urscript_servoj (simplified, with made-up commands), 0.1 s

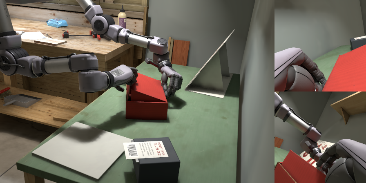R joints 9 5 93 80 -70 -60, 507 -69 117, 14 69 -71, 43 60 67, 50, tips 15 15 124, 23 79 125, 5 79 125, -11 40 66, -27 37 60. L joints 39 -5 44 62 -53 -54, 660 26 57, 6 -58 -81, -76 50 -41, 0, tips 15 -42 123, 21 -53 125, 5 -49 125, -11 -41 61, -27 -39 55. Torso joints 694. Base. Camera 840 -1028 515, -26 88 -39, 95 31 5
right: servoj([0.1647, 0.0909, 1.6269, 1.4016, -1.2288, -1.0548])
right: rq_move(123)
right: set_thumb([0.015, 0.015, 0.124])
right: set_index([0.023, 0.079, 0.125])
right: set_middle([0.005, 0.079, 0.125])
right: set_ring([-0.011, 0.040, 0.066])
right: set_little([-0.027, 0.037, 0.060])
left: servoj([0.6862, -0.0832, 0.7620, 1.0806, -0.9282, -0.9436])
left: rq_move(255)
left: set_thumb([0.015, -0.042, 0.123])
left: set_index([0.021, -0.053, 0.125])
left: set_middle([0.005, -0.049, 0.125])
left: set_ring([-0.011, -0.041, 0.061])
left: set_little([-0.027, -0.039, 0.055])
set_torso([0.694])
set_base([0.000, 0.000, 0.0000])

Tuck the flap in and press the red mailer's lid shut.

right: servoj([0.1790, 0.0876, 1.5885, 1.3546, -1.2383, -1.0311])
right: set_thumb([0.015, 0.015, 0.125])
right: set_middle([0.005, 0.080, 0.125])
right: set_little([-0.027, 0.038, 0.060])
left: servoj([0.6844, -0.0835, 0.7650, 1.0801, -0.9269, -0.9432])
left: set_thumb([0.015, -0.043, 0.122])
left: set_index([0.021, -0.051, 0.125])
left: set_middle([0.005, -0.048, 0.124])
left: set_ring([-0.011, -0.041, 0.062])
set_base([0.000, 0.000, 0.0003])
